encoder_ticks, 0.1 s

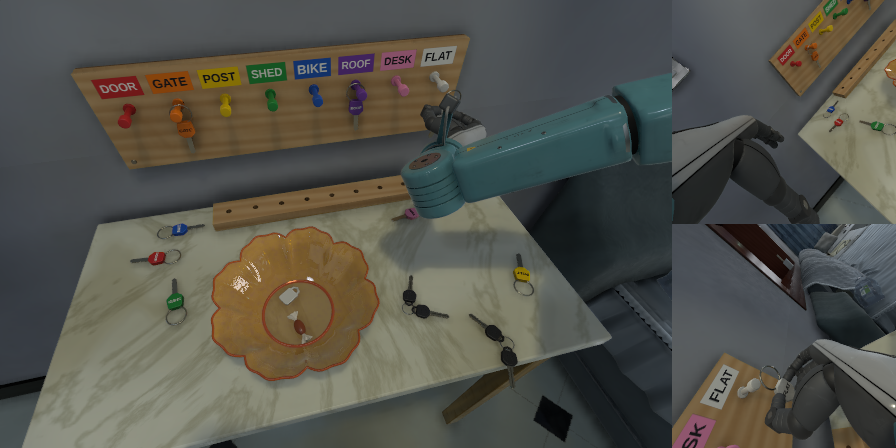R joints 111 39 -127 109 14 -97 -133, 643 -311 208, 100 -1 -1, -1 -96 -29, 11, tips 18 28 107, 18 64 108, 6 44 66. L joints 82 92 -54 122 86 -70 23, 451 400 241, -1 0 -100, -99 15 1, 96, tips 15 12 123, 21 -106 124, 4 -106 125. Torso joints 233. Base. Head -13 49. Camera 176 -17 504, 64 -14 -75, -22 -98 0
3308,2496,599,3293,2204,949,539,11,18,28,107,18,64,108,6,44,66,2984,3096,1435,3431,3024,1247,2308,96,15,12,123,21,-106,124,4,-106,125,233,0,0,2048,1905,2605

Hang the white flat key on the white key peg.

3298,2492,615,3269,2188,959,521,0,17,31,105,18,60,106,6,44,66,2986,3096,1437,3430,3026,1244,2307,96,15,12,123,21,-106,124,4,-106,125,232,0,0,2048,1905,2605
